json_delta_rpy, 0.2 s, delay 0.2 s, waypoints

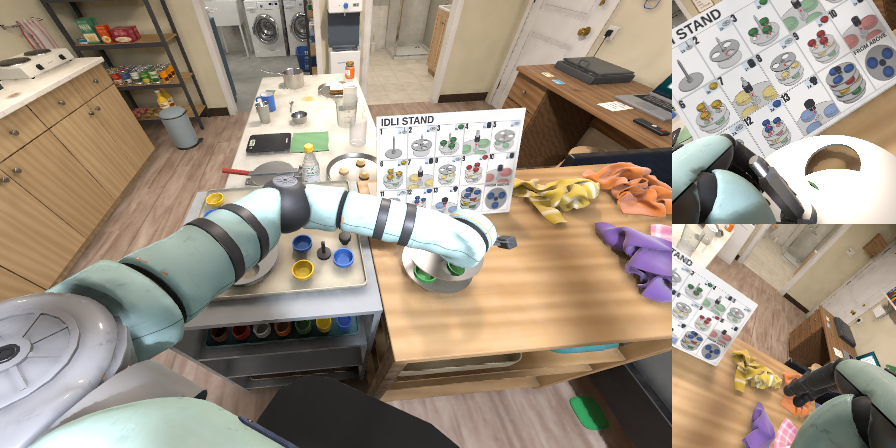R 393 -368 529, 0 0 -100, 100 0 0, 81, tips 13 -10 103, 18 89 104, 3 89 105. L 517 -68 106, 16 -25 -95, -88 -47 -3, 8, tips 15 -25 104, 14 -54 105, 5 -38 53. Base. Head 22 45. Camera 101 28 577, 61 26 -74, 37 -93 -2

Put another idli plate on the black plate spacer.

{"right": {"position": {"x": -0.4, "y": -0.1, "z": 0.1}, "rotation": {"roll": 0.0, "pitch": 0.1, "yaw": 0.0}}, "left": {"position": {"x": -0.7, "y": 0.3, "z": -23.7}, "rotation": {"roll": -0.1, "pitch": -0.1, "yaw": -0.3}, "grip": 0.08, "thumb": {"thumb_x": 0.0, "thumb_y": 1.1, "thumb_z": 0.1}, "index": {"index_x": -0.1, "index_y": -1.0, "index_z": 0.0}, "middle": {"middle_x": 0.0, "middle_y": 0.5, "middle_z": 0.6}}, "head": {"pan": -0.7, "tilt": -0.4}}
